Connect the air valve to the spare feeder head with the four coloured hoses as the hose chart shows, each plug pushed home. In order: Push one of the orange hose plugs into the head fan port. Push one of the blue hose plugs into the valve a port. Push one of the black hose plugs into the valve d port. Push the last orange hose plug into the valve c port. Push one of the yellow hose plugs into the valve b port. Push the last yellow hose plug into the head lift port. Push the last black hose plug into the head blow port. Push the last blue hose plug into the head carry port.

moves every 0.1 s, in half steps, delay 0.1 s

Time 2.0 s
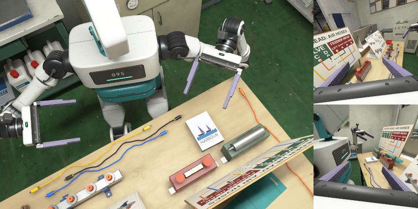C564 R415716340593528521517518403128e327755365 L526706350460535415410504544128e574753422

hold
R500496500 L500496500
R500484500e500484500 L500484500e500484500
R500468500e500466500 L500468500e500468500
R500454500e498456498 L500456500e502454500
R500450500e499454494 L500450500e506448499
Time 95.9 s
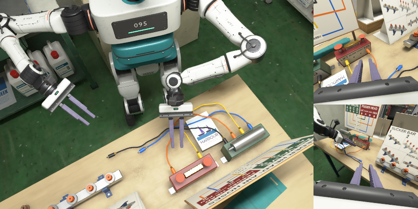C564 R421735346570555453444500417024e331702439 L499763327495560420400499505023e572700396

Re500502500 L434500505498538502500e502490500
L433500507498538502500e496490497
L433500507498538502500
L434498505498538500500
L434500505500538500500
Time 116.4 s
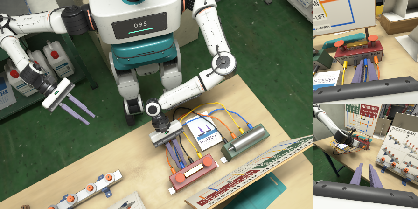C564 R421735347570555453444500417024e331703439 L507771310539561431412501452013e547708385

L500502498500500500500
L500500498498500500500
hold
hold
hold
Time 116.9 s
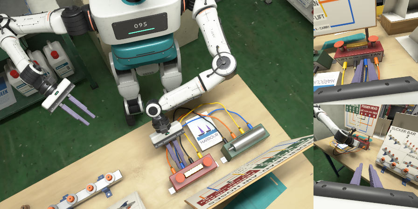C564 R421735346570555453444500417024e331703439 L508772309539561431412501452013e547708385

hold
L500498498498500500500
L500496500496500499500
L500496502
L499496504
hold
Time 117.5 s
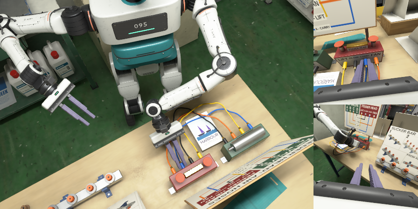C564 R421735346570555453444500417024e331703439 L508772309539560430412500452013e547708385

hold
L500498502500500500500
hold
hold
hold
L500500500500500500500
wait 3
L500500500500500500511
hold
hold
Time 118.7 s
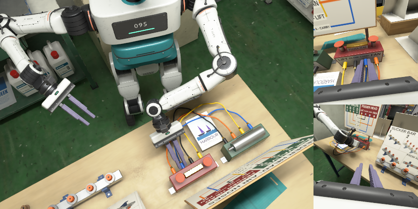C564 R421735346570555453444500417024e331703439 L508772309538560430412500452013e547708385

hold
L500496502
L496486511498498500500
L490472520
L482458529e493458493
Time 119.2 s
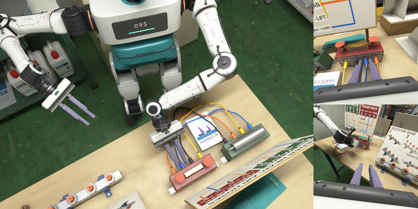C564 R421735346570555453444500417024e331703439 L507769311539559430413500451024e547707385

L481446535e495448493
L475438544e493452494
Re500500500 L474434550e487440495
L472434549e482428496
L474438548e478430500
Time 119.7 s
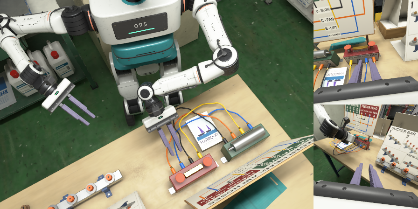C564 R421735346570555453444500417024e331703439 L500753322539559429412499452024e545690383

L477446542e479440502
L480454537e479446504
L483462531e483456505
L487472524e485464505
L494484511e489476504
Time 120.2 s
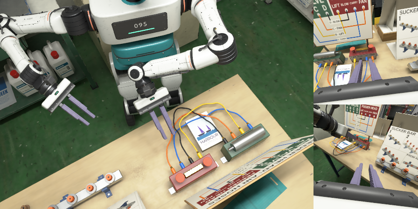C564 R421735346570555453444500417024e331703439 L495740333539559429412500452024e540676384

hold
L500500500
hold
hold
hold
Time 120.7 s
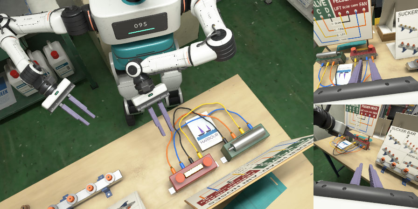C564 R421735346570555453444500417024e331703439 L494739334539559430413500451024e539675385

hold
hold
hold
hold
